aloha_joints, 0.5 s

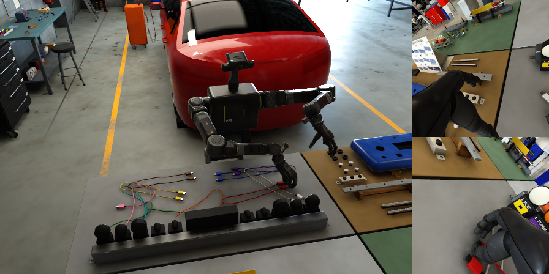R joints 79 -6 -94 79 -133 62 -119, 450 210 21, -2 3 -100, 82 58 0, 18, tips 15 31 124, 24 64 125, 6 64 125, -10 40 66, -22 39 59. L joints 123 75 -108 122 -113 87 -92, 441 370 215, 8 -11 -99, -77 -64 0, 96, tips 15 12 123, 24 -105 124, 6 -106 125, -10 -40 66, -21 -39 60. Torso joints 302. Base. Camera 1666 -402 1191, -83 12 -55, 16 99 -3
[2.152, 1.308, -1.887, 2.121, -1.975, 1.511, -1.612, 1.00, 0.015, 0.012, 0.123, 0.024, -0.105, 0.124, 0.006, -0.106, 0.125, -0.010, -0.040, 0.066, -0.021, -0.039, 0.060, 1.375, -0.106, -1.642, 1.377, -2.327, 1.081, -2.082, 0.19, 0.015, 0.031, 0.124, 0.024, 0.064, 0.125, 0.006, 0.064, 0.125, -0.010, 0.040, 0.066, -0.022, 0.039, 0.059, 0.302, 0.000, 0.000, 0.000]

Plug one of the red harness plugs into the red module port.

[2.152, 1.308, -1.887, 2.120, -1.975, 1.511, -1.613, 1.00, 0.015, 0.012, 0.123, 0.024, -0.106, 0.124, 0.006, -0.106, 0.125, -0.010, -0.040, 0.066, -0.021, -0.039, 0.059, 1.344, -0.105, -1.626, 1.370, -2.355, 1.086, -2.095, 0.16, 0.015, 0.035, 0.124, 0.024, 0.061, 0.125, 0.006, 0.060, 0.125, -0.010, 0.040, 0.066, -0.021, 0.039, 0.059, 0.302, 0.000, 0.000, 0.000]
